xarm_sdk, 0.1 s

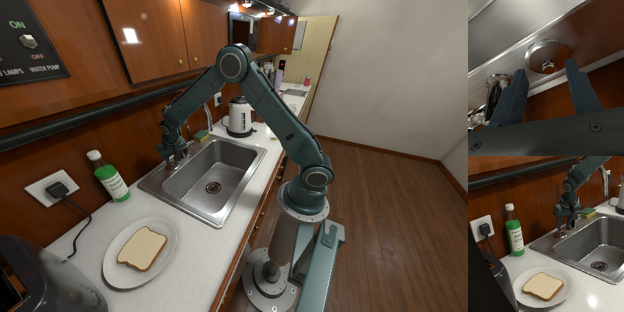R 565 52 241, 35 -13 -93, 34 94 0, 40. Camera 59 423 695, 36 -71 -61, -89 -45 0
arm.set_servo_cartesian([565.0, 52.1, 241.0, 179.8, 21.9, 159.8])
arm.set_gripper_position(308)

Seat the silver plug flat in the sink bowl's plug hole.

arm.set_servo_cartesian([572.4, 49.0, 236.1, 179.8, 21.9, 159.9])
